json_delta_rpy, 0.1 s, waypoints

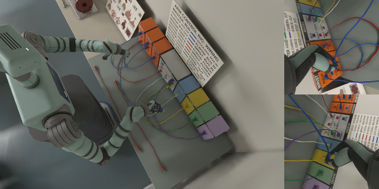R 487 -298 975, 54 -55 -64, 71 70 0, 5, tips 13 27 104, 13 51 105, 6 37 53. L 486 147 975, 30 54 -78, -66 71 24, 5, tips 12 -27 104, 13 -51 105, 5 -38 53. Base. Camera 260 -483 2058, 16 28 -95, 88 -48 1

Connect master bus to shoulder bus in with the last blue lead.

{"right": {"position": {"x": 12.0, "y": 24.6, "z": 1.7}, "rotation": {"roll": 0.1, "pitch": -0.5, "yaw": 4.6}, "grip": 0.00, "thumb": {"thumb_x": 0.9, "thumb_y": 10.8, "thumb_z": -3.4}, "index": {"index_x": 1.5, "index_y": -9.8, "index_z": -3.1}, "middle": {"middle_x": -0.1, "middle_y": 0.0, "middle_z": 0.6}}, "left": {"position": {"x": 13.0, "y": -4.1, "z": 0.9}, "rotation": {"roll": -0.6, "pitch": -0.3, "yaw": -4.3}, "grip": 0.00, "thumb": {"thumb_x": 1.7, "thumb_y": -11.3, "thumb_z": -3.4}, "index": {"index_x": 2.2, "index_y": 12.0, "index_z": -4.0}, "middle": {"middle_x": 0.0, "middle_y": 0.0, "middle_z": -0.1}}, "base": {"forward": 0.3, "left": 1.1, "turn_left": 0.0}}
